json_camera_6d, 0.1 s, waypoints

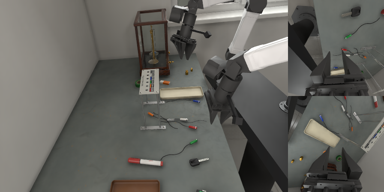R 199 -188 983, -22 91 36, -85 0 -53, 38. L 274 96 763, -8 67 74, -99 -1 -11, 36. Camera 1445, -11 -81 -58
{"right": {"position": [0.199, -0.188, 0.983], "rotation": [0.484, 0.423, -0.766, -0.847, 0.004, -0.532], "gripper": 0.038}, "left": {"position": [0.274, 0.096, 0.763], "rotation": [0.066, 0.743, -0.666, -0.994, -0.007, -0.107], "gripper": 0.036}}

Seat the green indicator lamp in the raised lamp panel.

{"right": {"position": [0.190, -0.203, 0.985], "rotation": [0.587, 0.445, -0.676, -0.773, 0.061, -0.631], "gripper": 0.032}, "left": {"position": [0.266, 0.103, 0.770], "rotation": [-0.077, 0.710, -0.700, -0.994, -0.111, -0.004], "gripper": 0.031}}
